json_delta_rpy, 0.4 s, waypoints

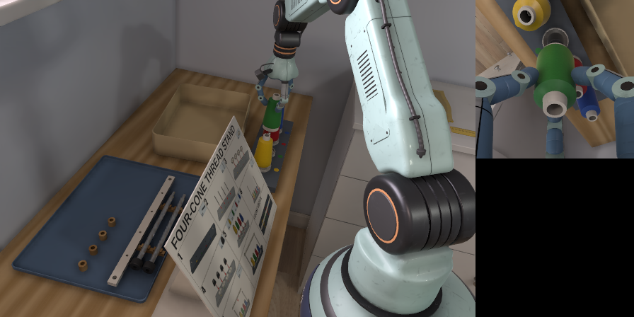R 262 -523 208, -1 0 -100, 47 -88 0, 38, tips 0 -27 147, 24 14 146, -23 14 146. Base. Camera 185 462 751, 13 -78 -61, -96 -24 10

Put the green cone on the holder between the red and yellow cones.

{"arm": {"position": {"x": 0.7, "y": -0.4, "z": -55.2}, "rotation": {"roll": 0.5, "pitch": 0.5, "yaw": 0.0}, "grip": 0.16, "thumb": {"thumb_x": 0.0, "thumb_y": 10.0, "thumb_z": -3.6}, "index": {"index_x": -12.9, "index_y": -8.3, "index_z": -5.8}, "middle": {"middle_x": 12.6, "middle_y": -7.5, "middle_z": -5.1}}, "base": {"forward": 0.0, "left": 0.1, "turn_left": 0.0}}
